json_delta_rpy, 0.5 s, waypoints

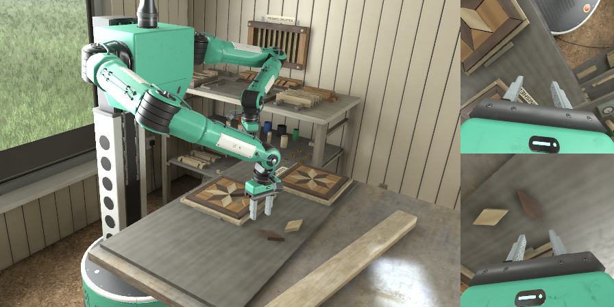R 642 -100 797, 0 0 -100, -38 -93 0, 50. L 376 246 852, 0 0 -100, -71 71 0, 60. Base. Camera 1193 -1166 1511, -50 78 -39, 83 56 5

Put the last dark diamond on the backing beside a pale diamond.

{"right": {"position": {"x": 51.3, "y": -17.4, "z": -17.8}, "rotation": {"roll": -0.1, "pitch": -0.3, "yaw": 6.8}}, "left": {"position": {"x": -0.1, "y": 0.3, "z": 0.0}, "rotation": {"roll": 0.1, "pitch": 0.0, "yaw": 0.0}}, "base": {"forward": 0.1, "left": 0.0, "turn_left": 0.0}}
